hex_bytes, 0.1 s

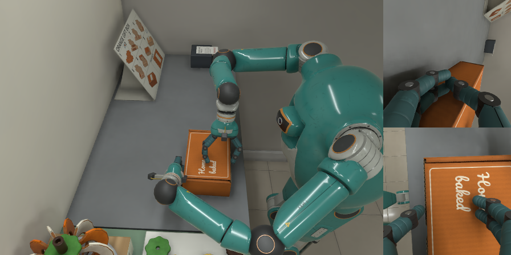R 102 824 747, -6 95 -31, -100 -4 7, 73, tips 0 -42 145, 12 46 147, -12 50 147. L -42 872 752, 12 52 85, 7 -86 51, 0, tips 0 6 145, 12 -3 146, -12 -3 146. Base. Camera 920, 0 67 74, 100 0 0

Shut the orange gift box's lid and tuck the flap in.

7FC7FD80880E7F88056EA8007ED8028008008008007F27FC800800800800800800FFF800800800800800800800800800800800800
